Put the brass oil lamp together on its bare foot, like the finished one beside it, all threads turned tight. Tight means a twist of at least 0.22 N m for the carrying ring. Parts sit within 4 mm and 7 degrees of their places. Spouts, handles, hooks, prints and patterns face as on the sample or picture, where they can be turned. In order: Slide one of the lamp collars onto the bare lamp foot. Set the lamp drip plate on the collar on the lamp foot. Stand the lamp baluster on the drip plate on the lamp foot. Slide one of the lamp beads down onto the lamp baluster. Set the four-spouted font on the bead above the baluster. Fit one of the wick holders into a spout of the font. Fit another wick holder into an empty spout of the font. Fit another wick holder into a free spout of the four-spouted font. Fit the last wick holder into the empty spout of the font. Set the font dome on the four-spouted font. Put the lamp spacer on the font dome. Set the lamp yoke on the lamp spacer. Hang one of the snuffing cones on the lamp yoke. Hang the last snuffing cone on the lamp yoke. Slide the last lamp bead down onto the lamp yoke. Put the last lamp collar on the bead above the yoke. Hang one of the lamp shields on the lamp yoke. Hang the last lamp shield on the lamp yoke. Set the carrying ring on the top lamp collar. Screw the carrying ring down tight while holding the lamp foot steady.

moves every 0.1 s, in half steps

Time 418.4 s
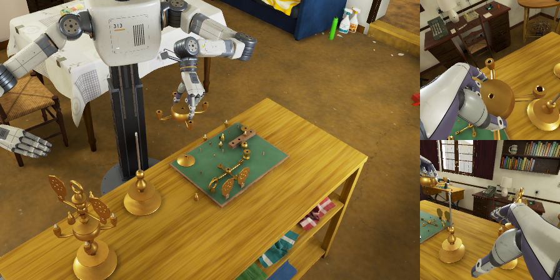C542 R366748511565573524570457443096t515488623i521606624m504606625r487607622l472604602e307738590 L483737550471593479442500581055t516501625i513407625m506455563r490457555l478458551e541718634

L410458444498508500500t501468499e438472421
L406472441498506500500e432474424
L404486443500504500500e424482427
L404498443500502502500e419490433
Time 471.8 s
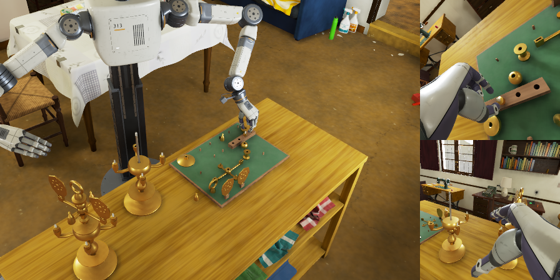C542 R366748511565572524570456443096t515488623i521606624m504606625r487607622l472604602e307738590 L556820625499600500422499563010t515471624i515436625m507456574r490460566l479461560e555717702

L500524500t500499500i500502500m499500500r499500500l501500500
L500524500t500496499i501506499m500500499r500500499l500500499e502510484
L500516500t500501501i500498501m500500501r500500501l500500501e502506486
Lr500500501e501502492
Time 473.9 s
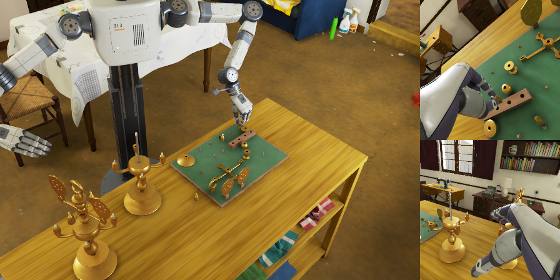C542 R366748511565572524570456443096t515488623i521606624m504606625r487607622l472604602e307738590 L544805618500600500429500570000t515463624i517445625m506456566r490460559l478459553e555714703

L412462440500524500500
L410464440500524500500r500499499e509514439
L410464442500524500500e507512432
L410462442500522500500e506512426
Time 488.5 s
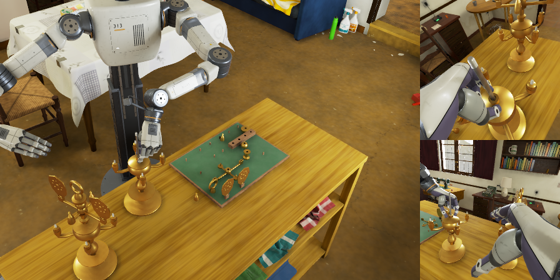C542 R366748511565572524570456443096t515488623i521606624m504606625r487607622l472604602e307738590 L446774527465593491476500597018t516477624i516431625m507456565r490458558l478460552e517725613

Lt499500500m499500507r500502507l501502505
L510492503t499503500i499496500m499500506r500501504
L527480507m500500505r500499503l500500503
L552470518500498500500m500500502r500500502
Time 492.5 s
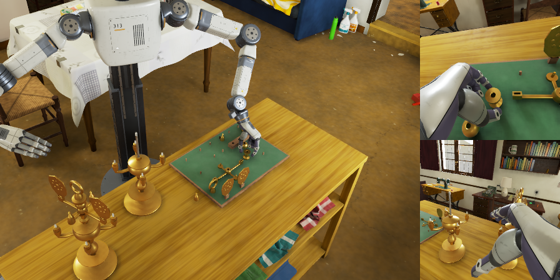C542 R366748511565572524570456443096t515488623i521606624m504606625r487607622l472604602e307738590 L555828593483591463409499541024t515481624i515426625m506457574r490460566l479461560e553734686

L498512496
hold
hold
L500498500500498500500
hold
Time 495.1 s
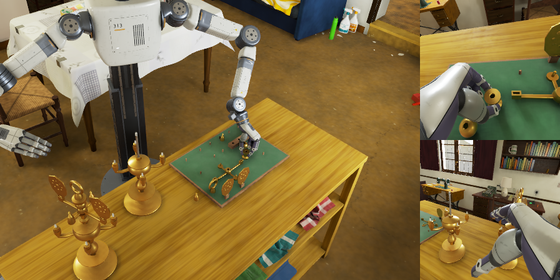C542 R366748511565572524570456443096t515488623i521606624m504606625r487607622l472604602e307738590 L555829593483591463408500540008t515473624i517443625m506456572r490460563l479461557e553735685

L500476500t500496499m500500497r500500497l501499498
L498450498t500495499m500500497l501499498
L494426495498502500500m500500497r500499498l500499498
L477414487500506500500t501494499i500506498m500500497r500499498
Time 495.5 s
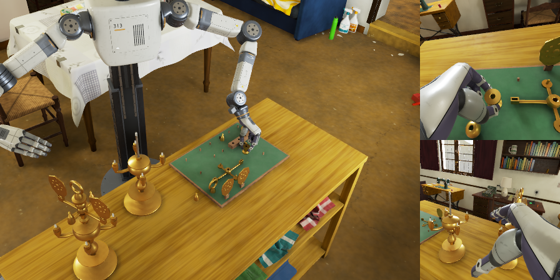C542 R366748511565572524570456443096t515488623i521606624m504606625r487607622l472604602e307738590 L554818592483591462409500541008t515473624i516443625m506456568r490460560l479460554e554731688

L455414473500512500500t501493499i500507498m500500497r500499498l500499498e508468501
L434420461500516500500t501492498i501508497m500500497r500499498e506478485
L425428453500518500500t502491498i502509497r500499498l500499498e505484474
L421434451500518500500t502489498i502510496m500499498r500499498
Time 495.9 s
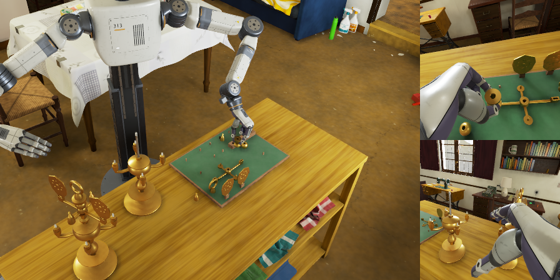C542 R366748511565572524570456443096t515488623i521606624m504606625r487607622l472604602e307738590 L541803585480591465413500550007t515472624i516444625m506456565r490458558l478459552e555725687

L419434451500518500500m500499498
L421434451500518500500r500499498l500499499
L421434451500518500500
L421436451500518500500
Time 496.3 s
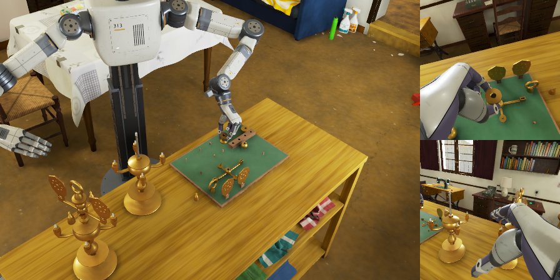C542 R366748511565573524570456443096t515488623i521606624m504606625r487607622l472604602e307738590 L525790575476591468420500560007t515472624i517444625m506455563r490457556l478458551e555725678

L419434451500518502500
L421434451500518502500e493490437
L421434451500520500500e491486433
L421434453500520500500e488484430
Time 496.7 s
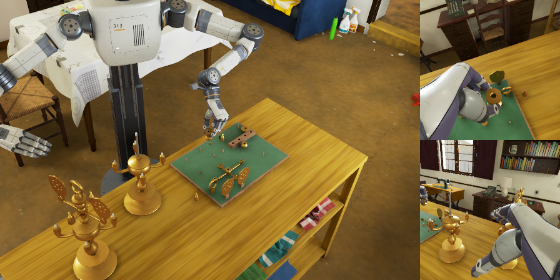C542 R366748511565573524570456443096t515488623i521606624m504606625r487607622l472604602e307738590 L509777565472591471429500570007t515472624i517444625m506455563r490457556l478458551e554724666

L421434453500518500500e484488430
L421432451500518500500e480486427
L419434451500518500500e476484425
L419434451500518502500e472476424
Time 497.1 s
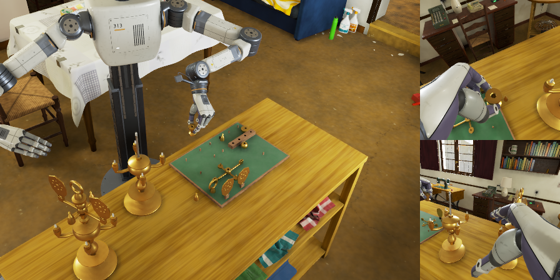C542 R366748511565573524570456443096t515488623i521606624m504606625r487607622l472604602e307738590 L493763556468591475438500578007t515472624i517444625m506455563r490457556l478458551e550721651

L421434451500518502500e466476424
L421434451498518500500e466472428
L421434451498518500500
L421432451500518500500
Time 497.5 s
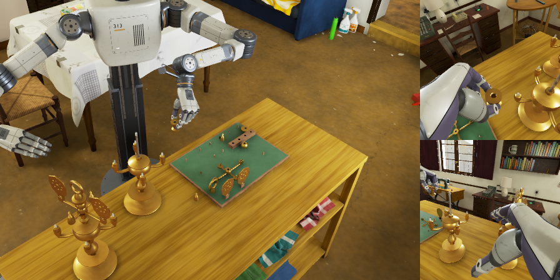C542 R366748511565573524570456443096t515488623i521606624m504606625r487607622l472604602e307738590 L479752547465591478447500585007t515472624i517444625m506455563r490457556l478458551e543716637

L421432451500518500500
L419438451500518500500
L417440451498518500500e439464433
L415454450500514500500e438468439
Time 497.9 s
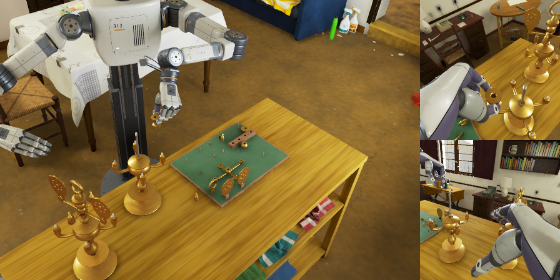C542 R366748511565573524570456443096t515488623i521606624m504606625r487607622l472604602e307738590 L461738536463591484460500591007t515472624i517444625m506455563r490457556l478458551e532710623

L415470448500512500500e432476440
L424490455
L441500465498504502500
L466506480
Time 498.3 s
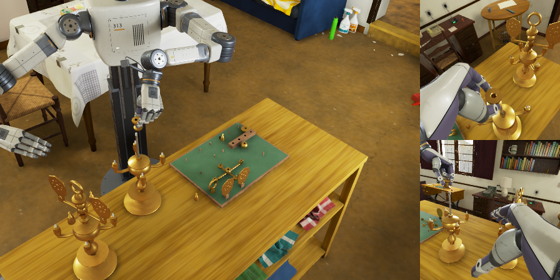C542 R366748511565572524570456443096t515488623i521606624m504606625r487607622l472604602e307737590 L447736528462591485464500593007t515472624i517444625m506455563r490457556l478458551e520707612

L487504492
hold
hold
hold
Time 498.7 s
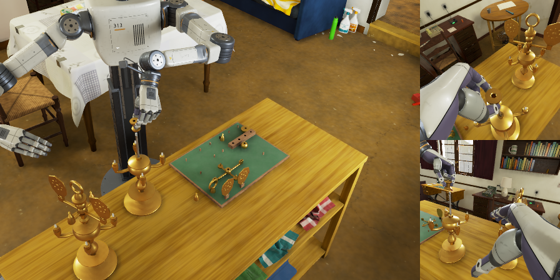C542 R366748511565573524570456443096t515488623i521606624m504606625r487607622l472604602e307737590 L446736527462591485464500593007t515472624i517444625m506455563r490457556l478458551e518707611

L502504496497500506500
L504510496493500511500
L506512497492500515500
L506510499492500515500
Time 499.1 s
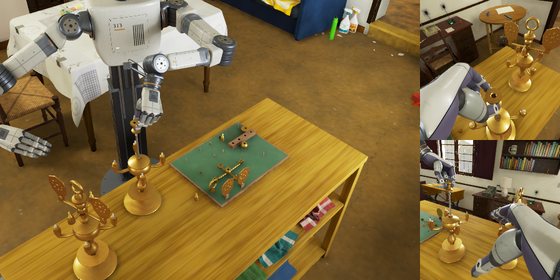C542 R366748511565572524570456443096t515488623i521606624m504606625r487607622l472604602e307737590 L446738526455587481464501593007t515472624i517444625m506455563r490457556l478458551e521711613

L504506498495500511500
hold
hold
hold
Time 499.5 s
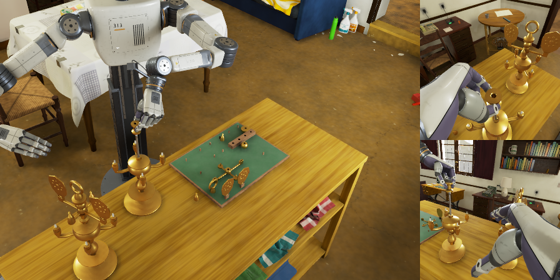C542 R366748511565572524570456443096t515488623i521606624m504606625r487607622l472604602e307737590 L446739526452585480464502593007t515472624i517444625m506455563r490457556l478458551e522714614

hold
L500504500498500500500
L498512500
L498520502
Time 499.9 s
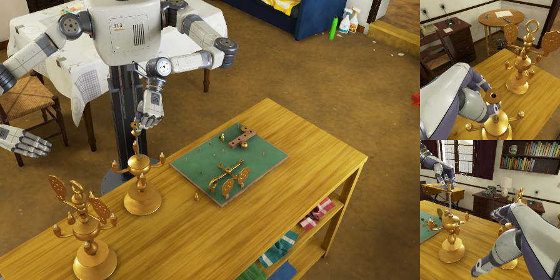C542 R366748511565572524570456443096t515488623i521606624m504606625r487607622l472604602e307737590 L446740526452585479464502593007t515472624i517444625m506455563r490457556l478458551e522714614

L498526502500500502500
L500546500e505520507
L502566500
L500584500
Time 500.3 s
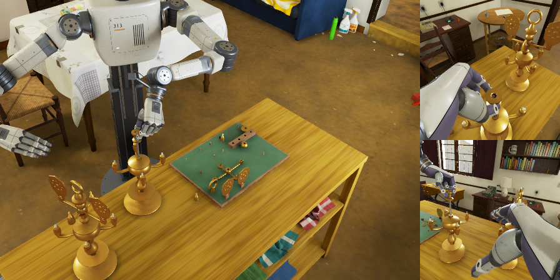C542 R366748511565572524570456443096t515488623i521606624m504606625r487607622l472604602e307738590 L446750526451585479464502593007t515472624i517444625m506455563r490457556l478458551e523718615

L500590500
L498584500
L500566500e495532506
L500544500t501489497i501509497e498518504
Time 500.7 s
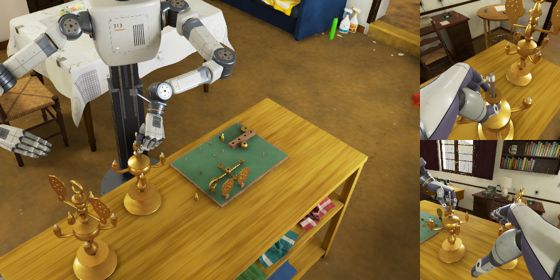C542 R366748511565573524570456443096t515488623i521606624m504606625r487607622l472604602e307738590 L446766526451585479464502593007t515472624i517444625m506455563r490457556l478458551e522728617

L500526500e498510502
L498512500
hold
hold
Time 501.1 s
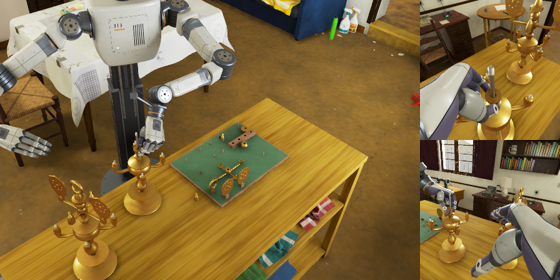C542 R366748511565572524570456443096t515488623i521606624m504606625r487607622l472604602e307738590 L446768526451585479464502593007t515471624i516444625m506455563r490457556l478458551e521729617

hold
L500498500t501495499i501505499
Lt500501500i500501500
Lt500502500i500498500
L500498500t500504500i499496500
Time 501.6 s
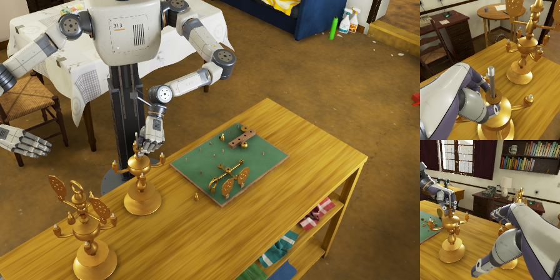C542 R366748511565572524570456443096t515488623i521606624m504606625r487607622l472604602e307738590 L446768526451585479464502593010t515473624i516442626m506455563r490457556l478458551e521729617

Lt500509500i499486500m500500502r500501502l500501501
Lt500509500i499486500m500503504r500503503l501502505
Lt501503500m500500505r500502506l500501503
Lt500499500i500497500m500500506r500501504l501502505
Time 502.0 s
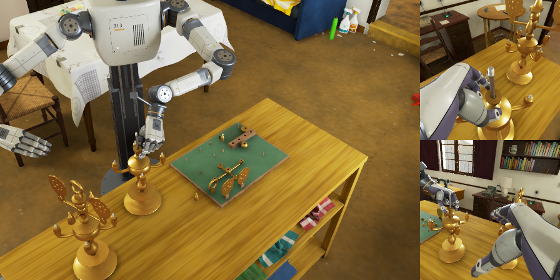C542 R366748511565572524570456443096t515488623i521606624m504606625r487607622l472604602e307738590 L446768526451585479464502593024t515481624i515428626m507456568r490460561l478459555e521729617

L510494503t500499500i500497500m500500506l500501504
L525480509i500498500m500500505r500500502
L548474519500494498500t500501500m500500502r500500502l500500502
L571480532502486498500m500500502r500500502
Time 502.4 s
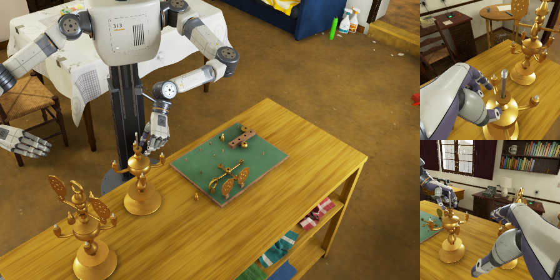C542 R366748511565572524570456443096t515488623i521606624m504606625r487607622l472604602e307738590 L453764529452585478461502592024t515480624i515426626m507456573r490460563l478461559e525728620

L578498539504476498500r500500502e548494541
L574518538504468498500r500500502e536502536
L564534537506462497500
L560542537507460495500
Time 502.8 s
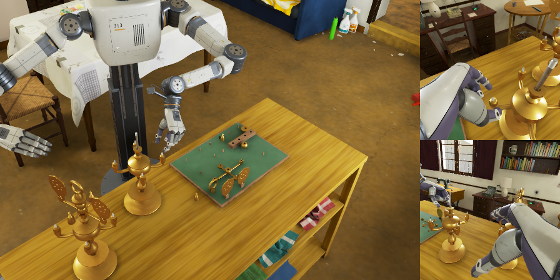C542 R366748511565572524570456443096t515488623i521606624m504606625r487607622l472604602e307738590 L466767535458586472444500583024t515481624i515426626m507457574r490460565l478461559e533728627

L560540537507462495500
L562540537506462497500
L566540538506460497500e513516524
L566544539506460497500e512514521
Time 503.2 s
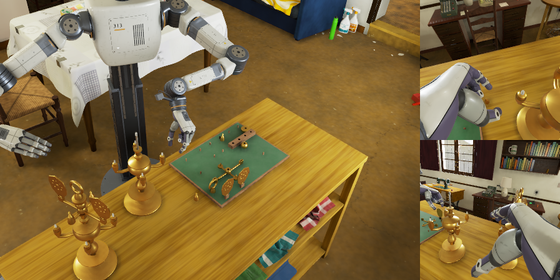C542 R366748511565572524570456443096t515488623i521606624m504606625r487607622l472604602e307738590 L479775543469588465424499565024t515481624i515426626m507457574r490460565l478461559e536733633

L570546540506462497500e513514526
L574552542506462497500e515520532
L580558545506464497500e518520538
L583562547506468497500e519520542
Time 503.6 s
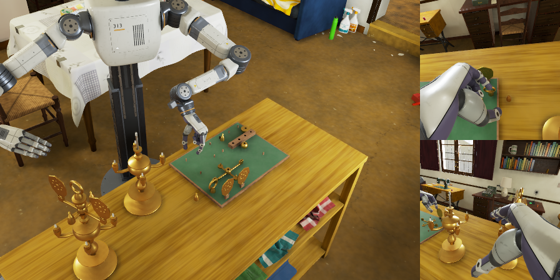C542 R366748511565572524570456443096t515488623i521606624m504606625r487607622l472604602e307738590 L496787552482591462409498541024t515481624i515426626m507457574r490460565l478461559e539736639

L584562545504474496500e521516547
L584562545504478496500e523514551
L582564545504482498500e522510553
L582566545502486498500e522510557
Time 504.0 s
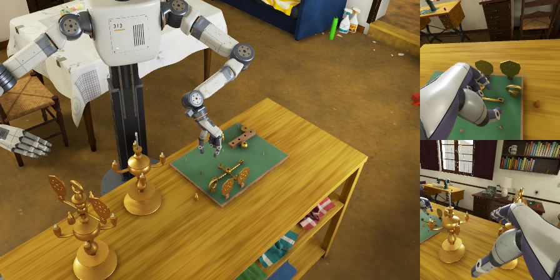C542 R366748511565572524570456443096t515488623i521606624m504606625r487607622l472604602e307738590 L513800561488592463404499527024t515481624i515426626m507457574r490460565l478461559e544739649

L580566545502488498500e518508554
L584568545502486498500e516508552
L578568541502488498500e512508542
L567572532500490498500e505514531
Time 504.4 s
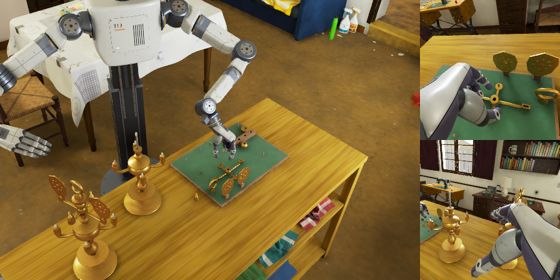C542 R366748511565572524570456443096t515488623i521606624m504606625r487607622l472604602e307738590 L529813570493593463402500519024t515481624i515426626m507457574r490460565l478461559e547741659

L548570517500492500500e496518514
L526558501
L509538493
L499516494
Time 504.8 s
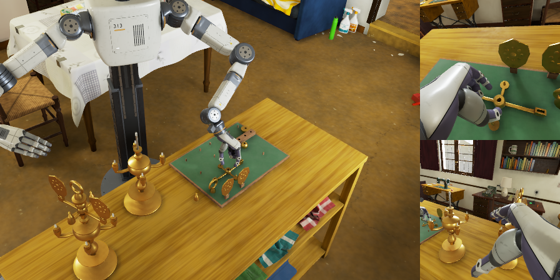C542 R366748511565572524570456443096t515488623i521606624m504606625r487607622l472604602e307738590 L534824571494593463401500516024t515481624i515426626m507457574r490460565l478461559e545744660

hold
hold
hold
L501514494
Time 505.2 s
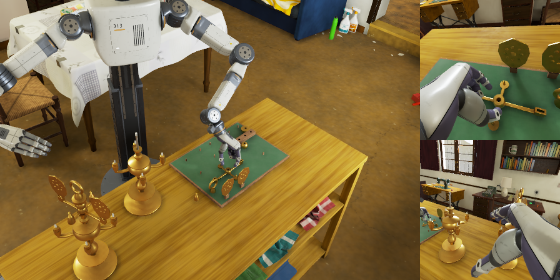C542 R366748511565572524570456443096t515488623i521606624m504606625r487607622l472604602e307738590 L534824571494592462401500516024t515481624i515426626m507457574r490460565l478461559e545745660

L501530490
L499536488
L499530490
L499516494
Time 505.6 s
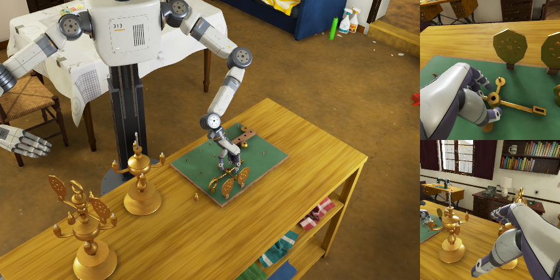C542 R366748511565572524570456443096t515488623i521606624m504606625r487607622l472604602e307738590 L534829569494593463401500516024t515481624i515426626m507457574r490460565l478461559e543748658

hold
hold
Lt500495500i500506500
hold
Li500506500
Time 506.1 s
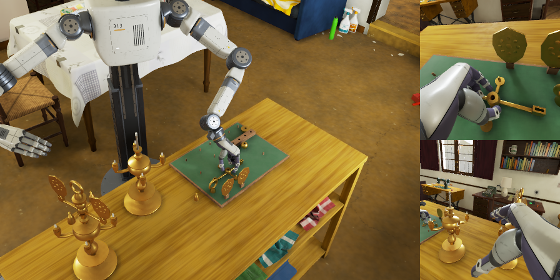C542 R366748511565572524570456443096t515488623i521606624m504606625r487607622l472604602e307738590 L534830568494592463401500516018t515476624i515431626m507457574r490460565l478461559e542748658

Lt500496500i500506500
Li500506500
Lt500496500i500506500
Lt500499500i500503499
Lt500495499i501507498m500500499
Lt501489497i502511496m500500497r500500497l501500497
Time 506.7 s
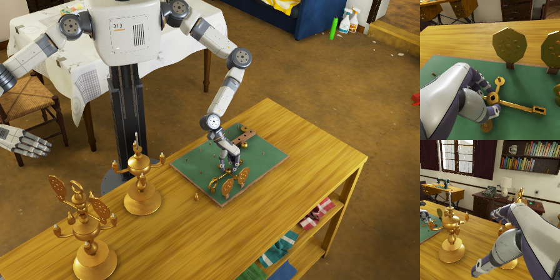C542 R366748511565572524570456443096t515488623i521606624m504606625r487607622l472604602e307738590 L534830568494592463401500516013t515474624i515436625m507457574r490460565l478461559e542748658

Lt501487496i502513496
L500498500t501487497m500500497r500500497
L500482500t501487497m500500497r500500497l500500498
L500462498m500500497l500500498
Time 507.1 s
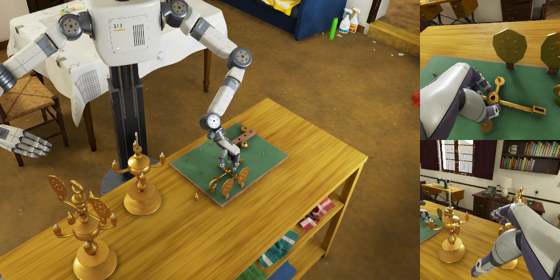C542 R366748511565572524570456443096t515488623i521606624m504606625r487607622l472604602e307738590 L534830569494593463401500516012t515474624i515437625m507456570r491460562l479461556e543748658

L496432496500504500500m500500497r500500497l500499498e520466504
L489412495500508500500e523456507
L471398487500518500500m500500497r500499497l500499498e524452505
L454400479500528500500e518458500
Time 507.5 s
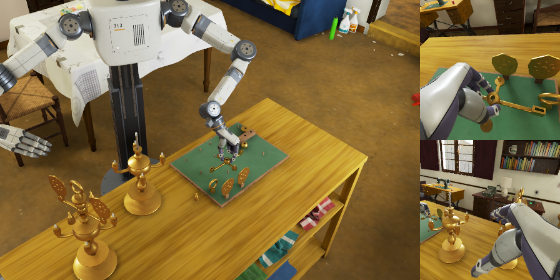C542 R366748511565572524570456443096t515488623i521606624m504606625r487607622l472604602e307737590 L531814567492593463402500522012t515474624i515437625m507456567r491460559l479460553e547740659

L441404471500536500500m500500497l500499498e515458492
L437408469500540500500r499499499
L435410467500542500500
L435410467500542500500m500499499r499499499
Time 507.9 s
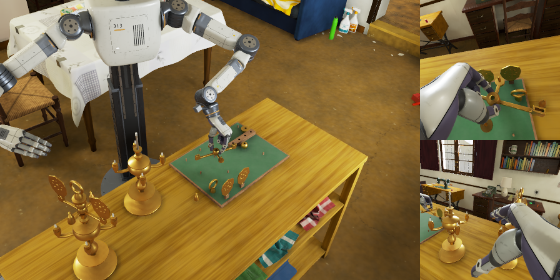C542 R366748511565572524570456443096t515488623i521606624m504606625r487607622l472604602e307738590 L517793560481593467413500550012t515474624i515437625m507456564r490459557l478459551e549733657

L435410469500540500500
L435408467500540500500e501458472
L435408467500540500500r500498499e499456470
L433408466500540500500e498456468
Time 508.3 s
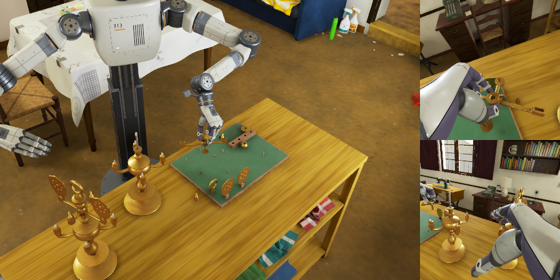C542 R366748511565573524570456443096t515488623i521606624m504606625r487607622l472604602e307738590 L504775554473593474430500571012t515474624i515437625m507455563r490457556l478458551e549725652

L433410468500542500500e494462467
L435410467500540500500e490460463
L435408467500540502500e486460460
L435408467500540502500e483454456
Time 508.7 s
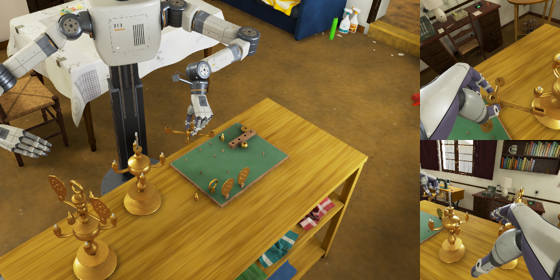C542 R366748511565573524570456443096t515488623i521606624m504606625r487607622l472604602e307738590 L490757548467593483453500588012t515474624i515437625m507455563r490457556l478458551e547717644

L433408466500542500500
L431412466498540500500
L424418461498536500500
L416434459500532500500
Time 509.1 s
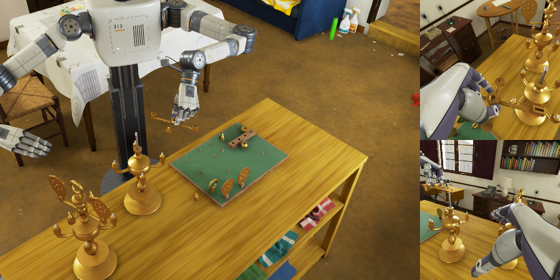C542 R366748511565573524570456443096t515488623i521606624m504606625r487607622l472604602e307738590 L476741541464593491477500597012t515474624i515437625m507455563r490457556l478458551e542709634

L405454453500524500500
L399478453500514502500e434486426
L397496452e431488432
L402506455e427490436
